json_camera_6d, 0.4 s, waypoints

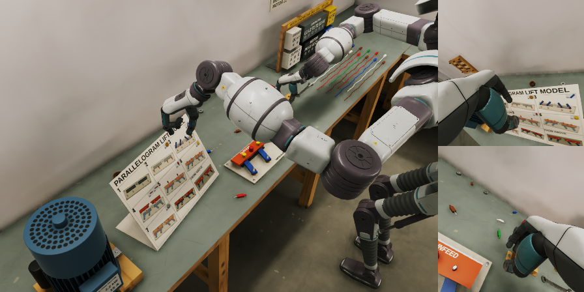R 324 -229 1743, 0 75 66, -76 -43 49, 29, tips 21 33 153, 34 83 154, 9 83 155. L -129 -52 1168, 0 74 67, 100 0 1, 22, tips 21 -29 153, 22 -87 155, 9 -54 93. Base. Camera 1085, 0 -74 -67
{"right": {"position": [0.324, -0.229, 1.743], "rotation": [-0.652, 0.501, -0.569, -0.758, -0.434, 0.486], "gripper": 0.029, "thumb": [0.021, 0.033, 0.153], "index": [0.034, 0.083, 0.154], "middle": [0.009, 0.083, 0.155]}, "left": {"position": [-0.129, -0.052, 1.168], "rotation": [-0.004, -0.671, 0.742, 1.000, 0.000, 0.006], "gripper": 0.022, "thumb": [0.021, -0.029, 0.153], "index": [0.022, -0.087, 0.155], "middle": [0.009, -0.054, 0.093]}, "base": [0.000, 0.000, 0.000]}

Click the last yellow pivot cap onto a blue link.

{"right": {"position": [0.382, -0.330, 1.857], "rotation": [-0.653, 0.502, -0.568, -0.758, -0.434, 0.488], "gripper": 0.030, "thumb": [0.021, 0.033, 0.153], "index": [0.034, 0.083, 0.154], "middle": [0.009, 0.083, 0.154]}, "left": {"position": [-0.129, -0.052, 1.168], "rotation": [-0.004, -0.669, 0.743, 1.000, 0.000, 0.006], "gripper": 0.022, "thumb": [0.021, -0.028, 0.153], "index": [0.022, -0.087, 0.155], "middle": [0.009, -0.054, 0.093]}, "base": [0.000, 0.000, 0.000]}
